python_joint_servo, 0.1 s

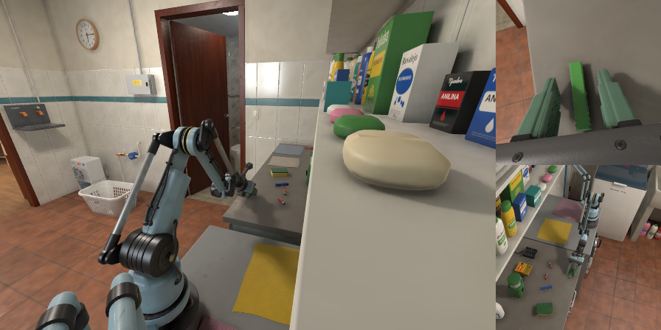R joints -46 43 144 -9 40 -168, 420 400 22, 60 47 -64, 62 -79 0, 42. Camera 41 -356 477, 41 84 -35, 90 -44 0
arm.servo_j([-0.799, 0.754, 2.521, -0.159, 0.705, -2.938])
arm.gripper.move(0.042)

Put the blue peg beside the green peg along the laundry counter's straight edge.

arm.servo_j([-0.800, 0.719, 2.486, -0.170, 0.706, -2.923])
